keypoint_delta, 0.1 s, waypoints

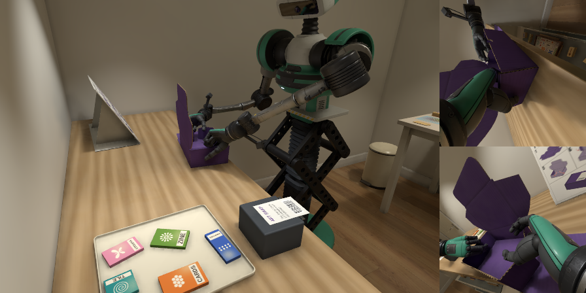R -100 400 1124, 28 26 -93, -94 -13 -32, 46, tips 18 17 124, 23 79 125, 7 78 125, -10 41 64, -22 39 58. L -48 437 917, -68 70 -23, 25 -8 -96, 3, tips 16 -38 123, 24 -56 123, 9 -55 123, -10 -43 56, -22 -42 51. Base. Camera 475, 0 39 92, 100 -1 0

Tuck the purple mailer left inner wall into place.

R499503499505498500496498498t497498500i500499500m500500500r500500500l501500499 L499507497502503505504502496t502472486i497510495m496511494r500500501l501501501 B500500500
